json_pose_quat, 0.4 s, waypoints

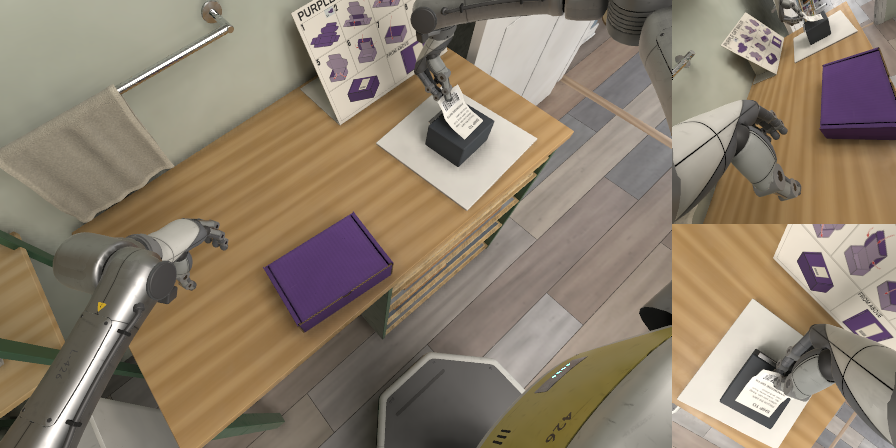R 645 -421 934, -70 -6 -71, 71 6 -70, 0, tips 17 43 133, 25 54 135, 6 56 134, -11 52 131. L 633 237 975, -4 8 -100, -49 87 9, 76, tips 11 -5 134, 25 -97 136, 6 -97 135, -11 -98 131. Base. Camera 246 156 1627, 40 -22 -89, -62 -78 -9
{"right": {"position": [0.645, -0.421, 0.934], "rotation": [0.257, -0.626, -0.681, 0.280], "gripper": 0.000, "thumb": [0.017, 0.043, 0.133], "index": [0.025, 0.054, 0.135], "middle": [0.006, 0.056, 0.134], "ring": [-0.011, 0.052, 0.131]}, "left": {"position": [0.633, 0.237, 0.975], "rotation": [0.011, 0.252, -0.967, -0.043], "gripper": 0.076, "thumb": [0.011, -0.005, 0.134], "index": [0.025, -0.097, 0.136], "middle": [0.006, -0.097, 0.135], "ring": [-0.011, -0.098, 0.131]}, "base": [0.000, 0.000, 0.000]}

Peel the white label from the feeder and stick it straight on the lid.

{"right": {"position": [0.627, -0.423, 0.973], "rotation": [0.259, -0.625, -0.681, 0.281], "thumb": [0.018, 0.057, 0.128], "index": [0.023, 0.047, 0.132], "middle": [0.006, 0.052, 0.132], "ring": [-0.011, 0.051, 0.131]}, "left": {"thumb": [0.011, -0.005, 0.133]}}
